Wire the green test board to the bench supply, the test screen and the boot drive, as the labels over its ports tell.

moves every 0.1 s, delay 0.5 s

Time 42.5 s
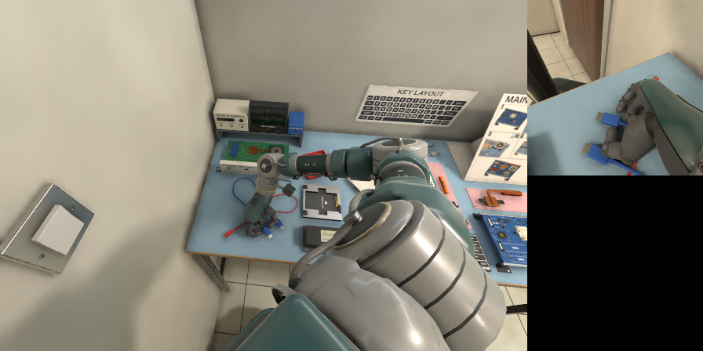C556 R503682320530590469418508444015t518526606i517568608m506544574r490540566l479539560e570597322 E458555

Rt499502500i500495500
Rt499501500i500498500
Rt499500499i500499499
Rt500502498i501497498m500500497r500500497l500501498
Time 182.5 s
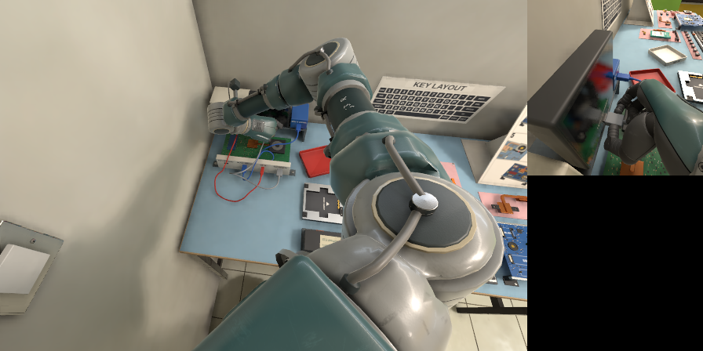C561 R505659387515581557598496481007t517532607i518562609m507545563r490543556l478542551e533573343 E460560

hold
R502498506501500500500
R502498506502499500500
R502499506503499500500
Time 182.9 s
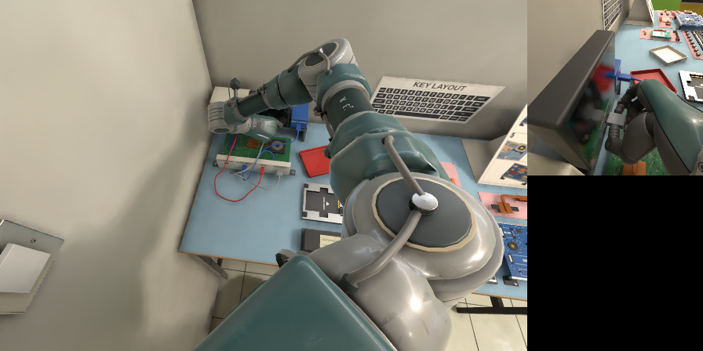C561 R505659388515581557598496480007t516532607i518562609m507545563r490543556l478542551e533574344 E460560

R502499506503499500500
R502498507
R503498508502500500500
R502498509
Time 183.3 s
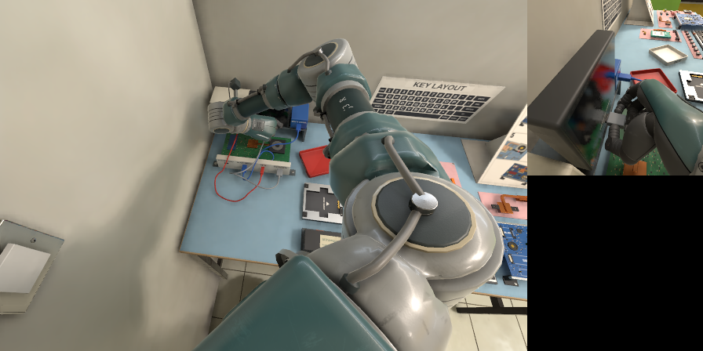C561 R505659389515580557598496480007t516532607i518562609m507545563r490543556l478542551e532574344 E460560

R502498508501501500500
hold
hold
R502498504
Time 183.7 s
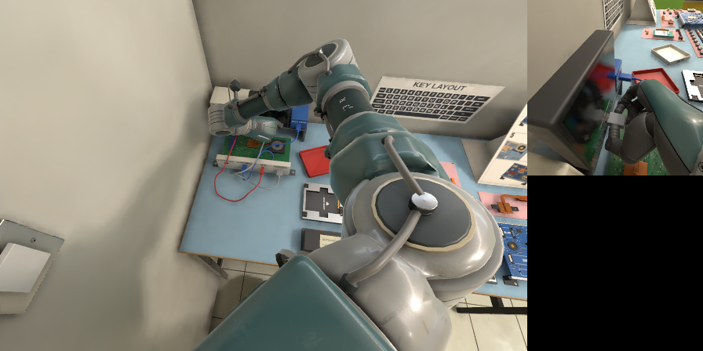C561 R505659389514579560598496481007t516532606i518562609m507545563r490543556l478542551e533574344 E460560

R501498503
R501498501
R501498499
R501498498
R501498497
hold
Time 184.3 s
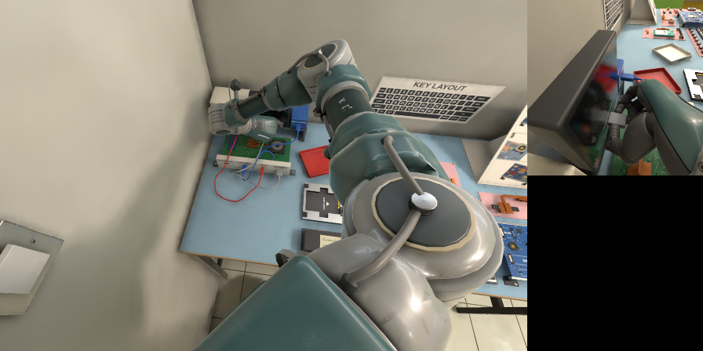C561 R506659390515578560598497481006t516532606i518562609m507545563r490543556l478542551e532574343 E460560

hold
R500498499t504526484
R500499499t503519490i504479485m500499502r500499501l500499501
Rt502505497i501494494m500500506r500499504l500499503
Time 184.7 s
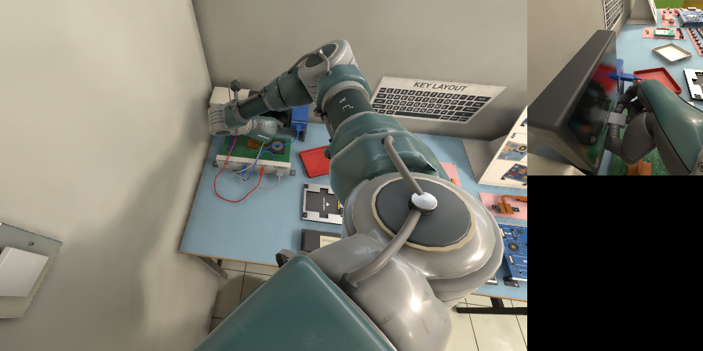C561 R505659388514578561598497481006t516532606i518562609m507545563r490543556l478542551e533574342 E460560

Rt501494500i499506498m500497508r500496507l501498507
Rt501492500i499508498m500499508r500498508
R499499499t501491501i499508500m500500506r500499507
Rt500496500i499504500m499501504r500501505l500500502
R500500499t500498500i500502500m499501504r500500504l500500502
R501494496t499495500i499505500r500500503
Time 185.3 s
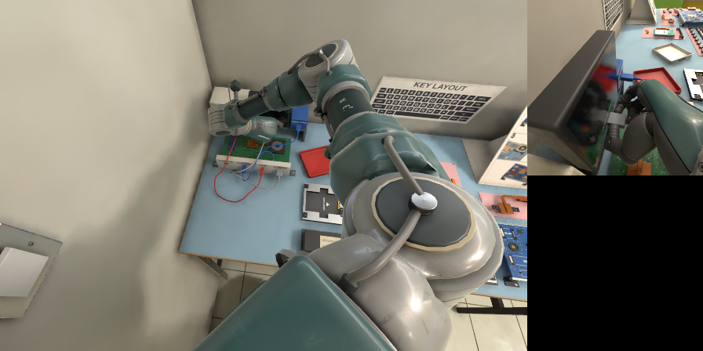C561 R505659389515578561598497481006t516532607i518562609m507544565r490542558l478541552e533574342 E460560

R501487493
R500478484r499500500
R501471475m500500499r500500498
R503473464501499500500e516484502
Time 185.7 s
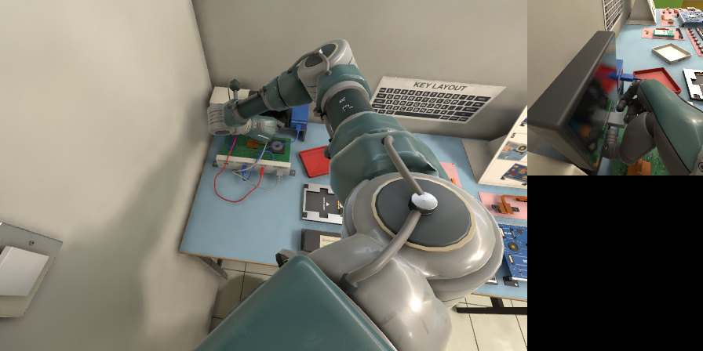C561 R505659389515578561598497480018t517524607i517570607m507543573r490540566l479539558e532574343 E460560

R506479456501498500500e516486501
R508484450500498501500e512485501
R509486447
R508486447500499501500
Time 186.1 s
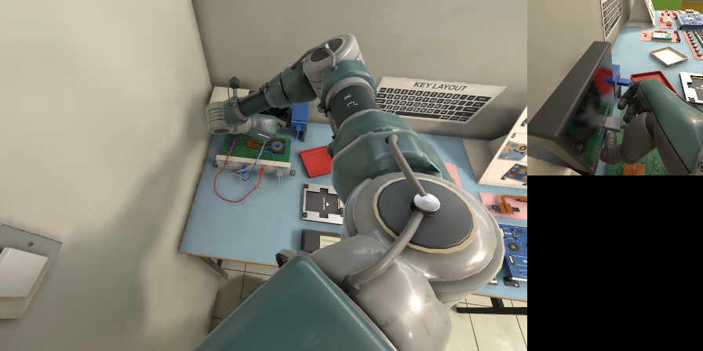C561 R505654386515578560598497481025t516519607i516575608m506544576r490540568l479539560e535571343 E460560

R508487447500498500500e503493501
R508487449500498500500e497494501
R507488452500499500500e494494502
R506491462500499501500e493493502
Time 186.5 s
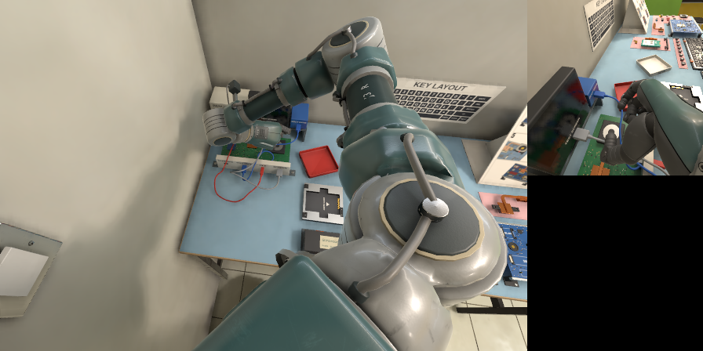C561 R508645369512578561599498483026t516519607i516575608m506544575r490540567l479539560e542565344 E460560

R504494474e494497501
R502497487e496499500
hold
hold
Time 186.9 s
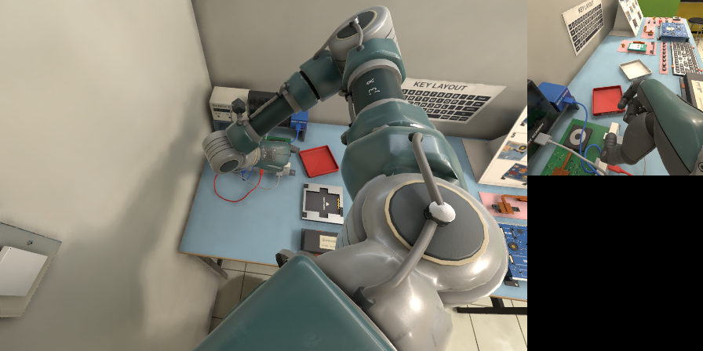C561 R512638345509578562599499486026t516519607i516575608m506544575r490540567l479539560e543562344 E460560

R499500498
hold
R502500498500501500500
R506501499500504500500
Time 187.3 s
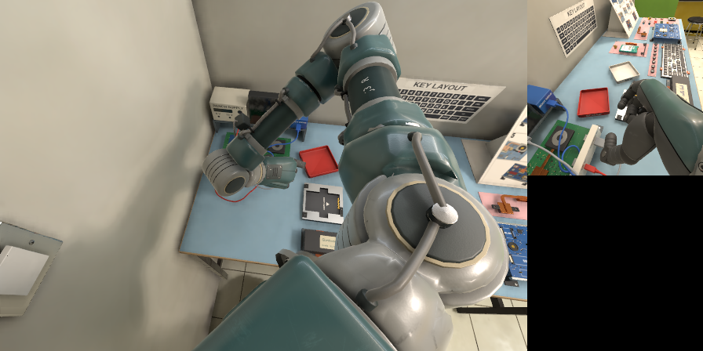C561 R513636336508578562599500487026t516519607i516575608m506544575r490540567l479539560e541561345 E460560

R512502499499508500500
R519503499499512500500
R525505500498516500500
R528506500498518501500
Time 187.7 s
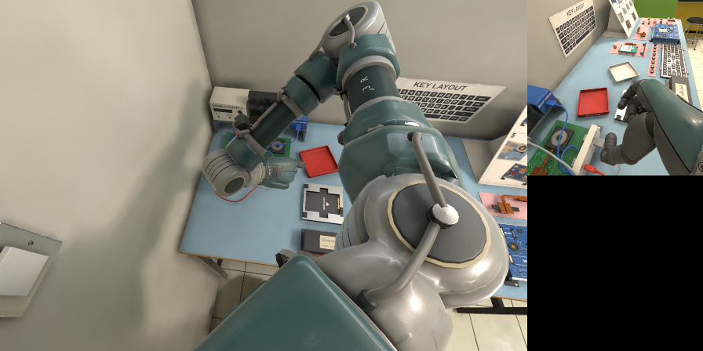C561 R513636336508578562599500487026t516519607i516575608m506544575r490540567l479539560e541560345 E460560

R529506500498519501500
R530505500498519501500
R530505500498518501500
R530505501499518501500
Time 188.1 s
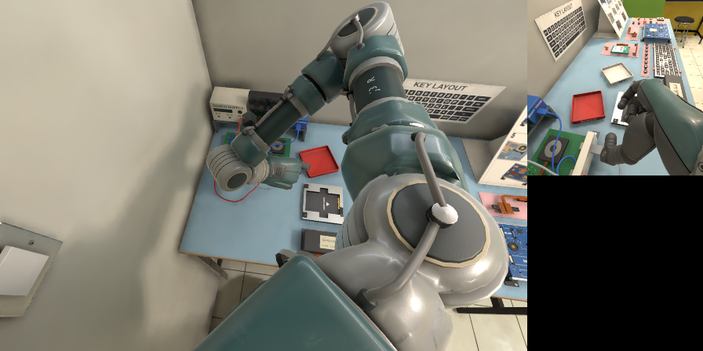C561 R519637336515579560597500476026t516519607i516575608m506544575r490540567l479539560e545561344 E460560

R529506500499518501500
R529506501499519501500
R530506501498519501500
R530505501499518502500
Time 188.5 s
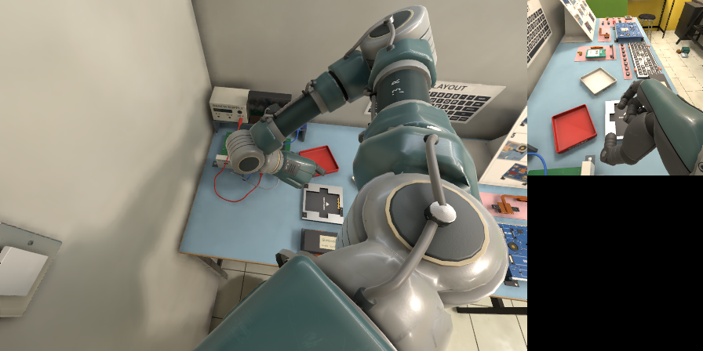C561 R533640336531581550585500448026t516519607i516575608m506544575r490540567l479539560e561560340 E460560

R530505500499518502500
R530505500499519502500
R530506501499519501500
R530506501499518501500
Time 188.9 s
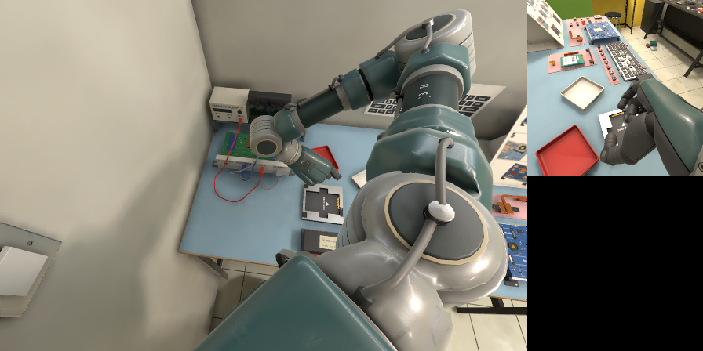C561 R546643337542582538568500427026t516519607i516575608m506544575r490540567l479539560e573559334 E460560

R530505501500518502500
R529505501500517502500
R525504500500515502500
R518503500500511501500
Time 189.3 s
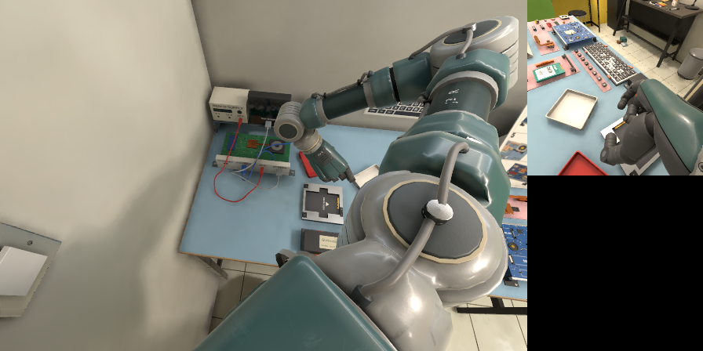C561 R558645337548584526548500412026t516519607i516575608m506544575r490540567l479539560e581558329 E460560

R510501499500506500500
R504500499500502500500
hold
hold
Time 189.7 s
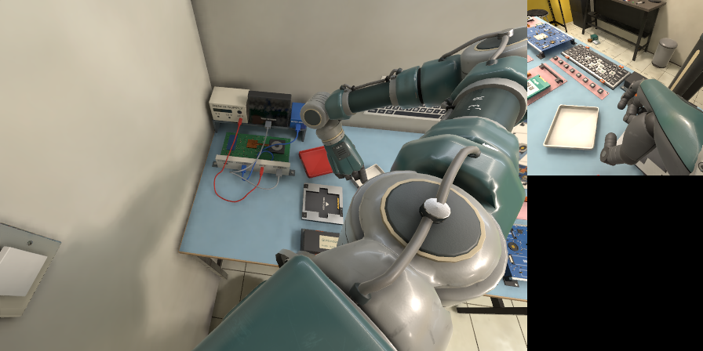C561 R570648338551585512524500403026t516519607i516575608m506544575r490540567l479539560e589556323 E460560

hold
hold
hold
hold
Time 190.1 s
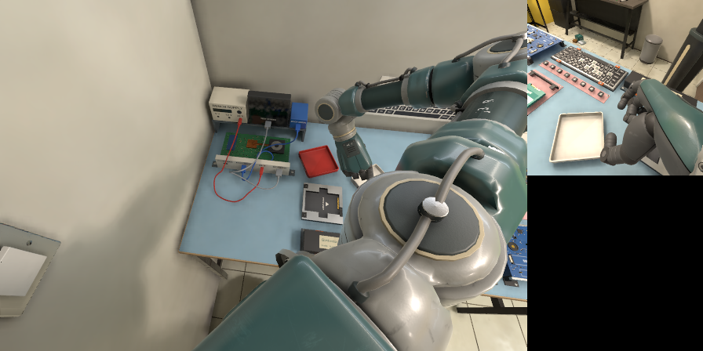C561 R576649338551586506513499401026t516519607i516575608m506544575r490540567l479539560e591556321 E460560

hold
hold
hold
hold
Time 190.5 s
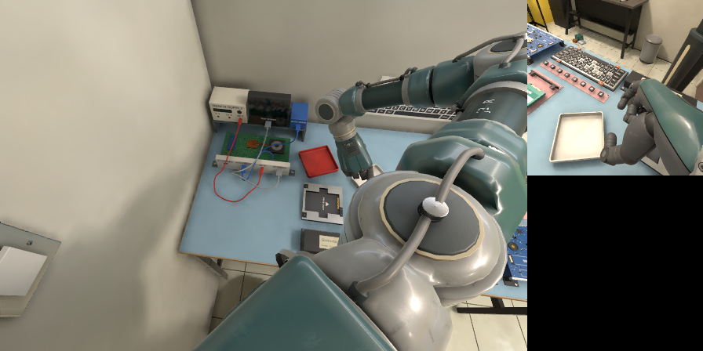C561 R576649338551586506513499401026t516519607i516575608m506544575r490540567l479539560e591556321 E460560

hold
hold
hold
hold
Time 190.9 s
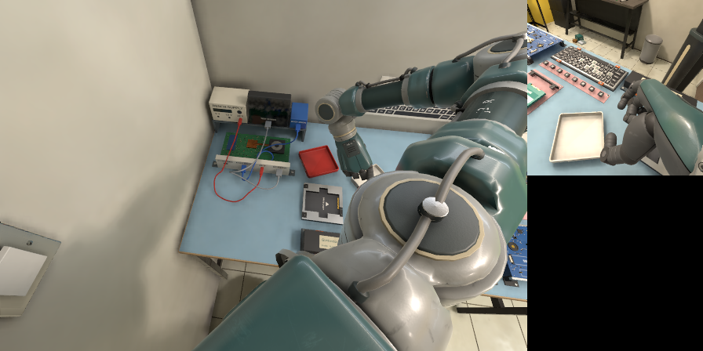C561 R576649338551586506513499401026t516519607i516575608m506544575r490540567l479539560e591556321 E460560

done
